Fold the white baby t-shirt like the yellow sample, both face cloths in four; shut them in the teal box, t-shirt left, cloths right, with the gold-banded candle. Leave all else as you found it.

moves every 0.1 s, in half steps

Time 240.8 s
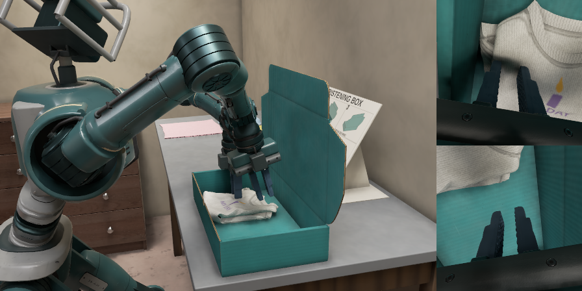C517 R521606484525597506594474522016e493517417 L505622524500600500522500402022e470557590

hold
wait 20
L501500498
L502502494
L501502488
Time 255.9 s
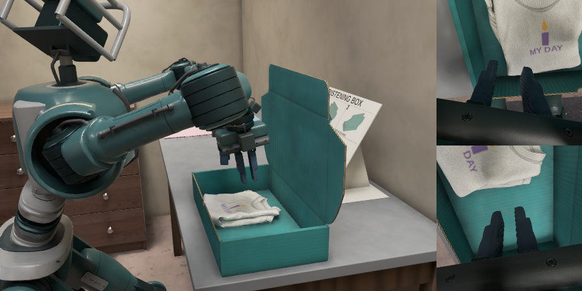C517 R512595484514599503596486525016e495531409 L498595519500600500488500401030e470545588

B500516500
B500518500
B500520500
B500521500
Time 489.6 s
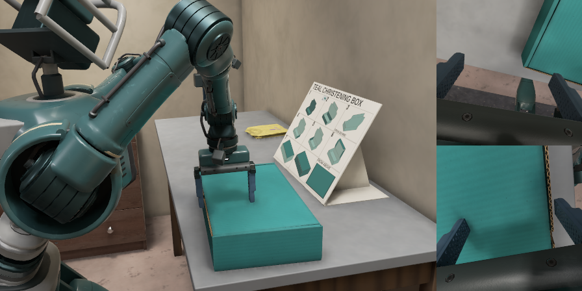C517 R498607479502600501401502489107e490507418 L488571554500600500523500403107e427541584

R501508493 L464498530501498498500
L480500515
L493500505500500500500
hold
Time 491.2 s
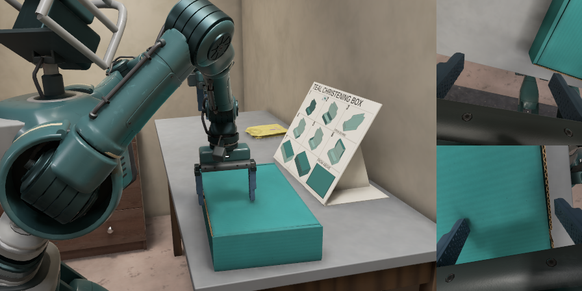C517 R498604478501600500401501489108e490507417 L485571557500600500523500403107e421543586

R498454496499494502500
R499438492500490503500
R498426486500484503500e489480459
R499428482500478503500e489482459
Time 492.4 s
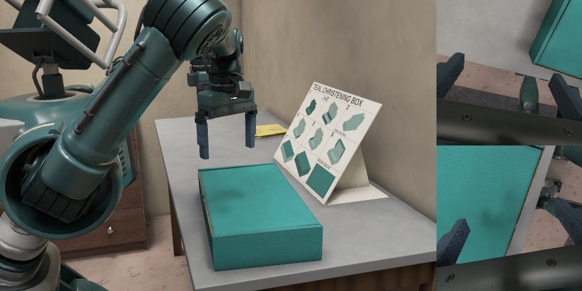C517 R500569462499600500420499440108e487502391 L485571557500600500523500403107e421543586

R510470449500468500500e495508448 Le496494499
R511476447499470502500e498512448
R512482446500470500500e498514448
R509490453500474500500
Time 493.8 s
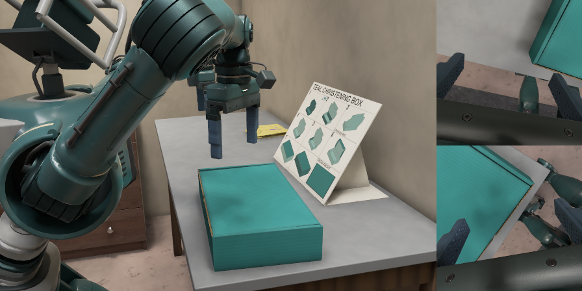C517 R503564448499600499440499420108e486506375 L485571557500600500523500403107e421542586

hold
hold
hold
hold
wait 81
done
